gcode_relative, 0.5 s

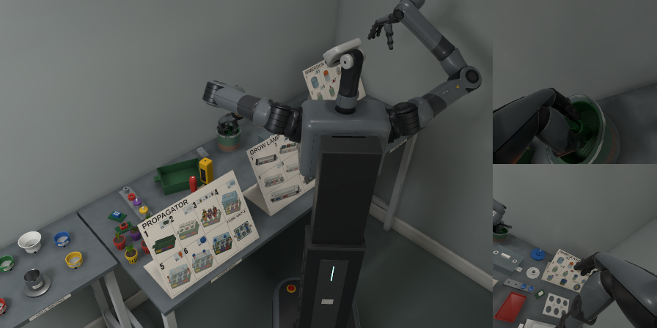R 551 -210 570, 1 0 -100, 87 50 0, 96, tips 17 -13 122, 29 106 123, 6 107 125, -18 107 121. L 563 447 83, 0 -1 -100, -35 -94 1, 24, tips 17 -26 123, 25 -67 124, 6 -66 125, -14 -43 57. Base. Camera -1228 265 1366, 77 4 -64, 4 -100 -1

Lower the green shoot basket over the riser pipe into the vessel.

T2 G91 G1 X0.1 Y0.1 Z19.9 A0.0 B0.0 C0.0 S25.8
T2 M100 (index) 0.1 -1.1 -0.1
T2 M100 (middle) 0.0 -1.1 0.2
